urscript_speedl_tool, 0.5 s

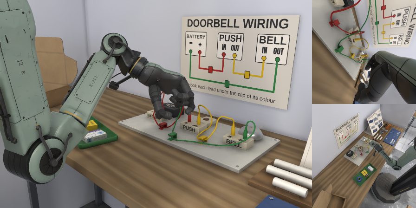R 67 255 730, 40 71 -58, 82 1 58, 31, tips 21 22 130, 22 91 132, 8 52 89, -14 49 80. Camera 377, 0 29 96, 100 0 0

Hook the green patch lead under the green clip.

speedl(in_tool([-0.084, -0.016, -0.046, 0.00, -0.14, 0.02]), a=5)
rq_move(155)
set_thumb([0.002, -0.022, 0.037])
set_index([-0.002, 0.016, 0.035])
set_middle([0.000, 0.000, 0.000])
set_ring([0.000, 0.000, 0.000])
